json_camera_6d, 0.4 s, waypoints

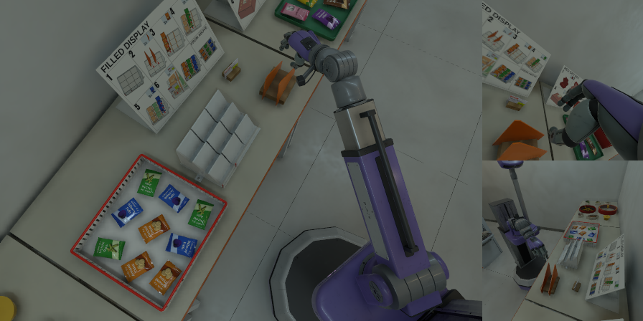R 143 -320 1021, -18 2 98, -46 -88 -7, 41, tips 15 17 122, 24 74 123, 6 72 123, -9 32 78, -19 32 71. Base. Camera 1097, 1 -34 -94
{"arm": {"position": [0.143, -0.320, 1.021], "rotation": [-0.869, 0.466, -0.166, -0.462, -0.884, -0.069], "gripper": 0.041, "thumb": [0.015, 0.017, 0.122], "index": [0.024, 0.074, 0.123], "middle": [0.006, 0.072, 0.123], "ring": [-0.009, 0.032, 0.078], "little": [-0.019, 0.032, 0.071]}, "base": [0.000, 0.000, 0.000]}

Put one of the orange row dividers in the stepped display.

{"arm": {"position": [0.111, -0.321, 1.083], "rotation": [-0.539, 0.696, -0.474, -0.803, -0.594, 0.039], "gripper": 0.026, "thumb": [0.015, 0.027, 0.122], "index": [0.024, 0.067, 0.123], "middle": [0.006, 0.068, 0.123], "ring": [-0.009, 0.032, 0.078], "little": [-0.018, 0.032, 0.071]}, "base": [0.000, 0.000, 0.000]}
